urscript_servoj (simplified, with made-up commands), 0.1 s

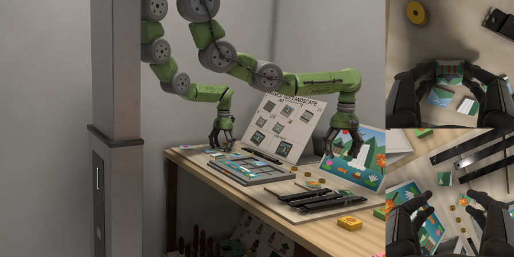R joints 14 23 33 37 142 114 -30, 601 -327 161, 0 0 -100, -93 36 0, 66, tips 19 -41 147, 18 41 147, -18 41 147, -18 -41 147. L joints 15 9 20 54 149 99 -113, 505 313 27, 0 0 -100, 38 -92 0, 50, tips 19 33 146, 18 -33 146, -18 -33 146, -18 33 146. Torso joints 842. Base. Camera -560 -1414 581, 45 86 -22, 89 -46 3
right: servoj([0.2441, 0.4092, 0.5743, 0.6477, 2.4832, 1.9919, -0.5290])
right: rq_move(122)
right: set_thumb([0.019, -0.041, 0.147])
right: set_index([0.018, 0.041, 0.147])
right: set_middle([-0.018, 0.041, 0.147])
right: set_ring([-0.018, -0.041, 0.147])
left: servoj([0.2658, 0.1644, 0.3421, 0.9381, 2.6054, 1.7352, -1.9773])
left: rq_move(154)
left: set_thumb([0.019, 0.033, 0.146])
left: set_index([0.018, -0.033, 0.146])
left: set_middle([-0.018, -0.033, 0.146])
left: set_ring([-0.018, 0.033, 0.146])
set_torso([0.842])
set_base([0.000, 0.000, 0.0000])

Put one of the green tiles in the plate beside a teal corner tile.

right: servoj([0.2447, 0.4055, 0.5777, 0.6501, 2.4823, 1.9943, -0.5309])
left: servoj([0.2624, 0.1163, 0.4047, 0.9939, 2.5610, 1.8312, -2.0006])
left: rq_move(184)
left: set_thumb([0.019, 0.023, 0.144])
left: set_index([0.018, -0.019, 0.143])
left: set_middle([-0.018, -0.023, 0.144])
left: set_ring([-0.018, 0.025, 0.144])
